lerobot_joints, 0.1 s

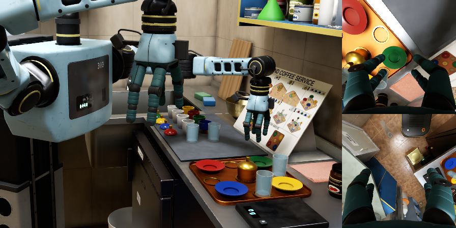R joints 149 52 -123 99 125 -102 -50, 422 -265 335, 0 0 -100, 0 100 0, 112, tips 19 -66 131, 19 66 131, -19 66 131, -19 -66 131. L joints 70 65 -65 90 -99 97 106, 501 383 106, 1 0 -100, 11 99 0, 56, tips 19 36 131, 19 -36 131, -19 -36 131, -19 36 131. Torso joints 736. Base. Camera 710 -939 526, -35 90 -27, 93 37 3
{"right_j1.pos": 148.7, "right_j2.pos": 52.4, "right_j3.pos": -122.9, "right_j4.pos": 99.1, "right_j5.pos": 125.0, "right_j6.pos": -101.6, "right_j7.pos": -49.8, "right_grip.pos": 100, "right_thumb_x.pos": 18.6, "right_thumb_y.pos": -65.9, "right_thumb_z.pos": 131.1, "right_index_x.pos": 18.6, "right_index_y.pos": 65.8, "right_index_z.pos": 131.2, "right_middle_x.pos": -18.6, "right_middle_y.pos": 65.8, "right_middle_z.pos": 131.2, "right_ring_x.pos": -18.6, "right_ring_y.pos": -65.7, "right_ring_z.pos": 131.2, "left_j1.pos": 70.5, "left_j2.pos": 64.7, "left_j3.pos": -64.7, "left_j4.pos": 89.9, "left_j5.pos": -98.8, "left_j6.pos": 96.8, "left_j7.pos": 106.5, "left_grip.pos": 50, "left_thumb_x.pos": 18.9, "left_thumb_y.pos": 36.0, "left_thumb_z.pos": 131.4, "left_index_x.pos": 18.6, "left_index_y.pos": -35.8, "left_index_z.pos": 131.0, "left_middle_x.pos": -18.6, "left_middle_y.pos": -36.0, "left_middle_z.pos": 131.0, "left_ring_x.pos": -18.6, "left_ring_y.pos": 36.0, "left_ring_z.pos": 130.6, "t1.pos": 735.7, "forward.pos": 0.0, "left.pos": 0.0, "turn_left.pos": 0.0}

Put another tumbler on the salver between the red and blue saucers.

{"right_j1.pos": 148.7, "right_j2.pos": 52.3, "right_j3.pos": -122.9, "right_j4.pos": 99.1, "right_j5.pos": 124.9, "right_j6.pos": -101.6, "right_j7.pos": -49.7, "right_grip.pos": 100, "right_thumb_x.pos": 18.6, "right_thumb_y.pos": -65.8, "right_thumb_z.pos": 131.2, "right_index_x.pos": 18.6, "right_index_y.pos": 65.7, "right_index_z.pos": 131.2, "right_middle_x.pos": -18.6, "right_middle_y.pos": 65.7, "right_middle_z.pos": 131.2, "right_ring_x.pos": -18.6, "right_ring_y.pos": -65.7, "right_ring_z.pos": 131.2, "left_j1.pos": 66.5, "left_j2.pos": 78.2, "left_j3.pos": -63.5, "left_j4.pos": 98.4, "left_j5.pos": -94.1, "left_j6.pos": 94.1, "left_j7.pos": 102.7, "left_grip.pos": 50, "left_thumb_x.pos": 18.9, "left_thumb_y.pos": 36.0, "left_thumb_z.pos": 131.5, "left_index_x.pos": 18.6, "left_index_y.pos": -36.5, "left_index_z.pos": 130.9, "left_middle_x.pos": -18.6, "left_middle_y.pos": -36.5, "left_middle_z.pos": 131.0, "left_ring_x.pos": -18.6, "left_ring_y.pos": 36.6, "left_ring_z.pos": 130.9, "t1.pos": 735.7, "forward.pos": 0.1, "left.pos": 0.0, "turn_left.pos": 0.0}
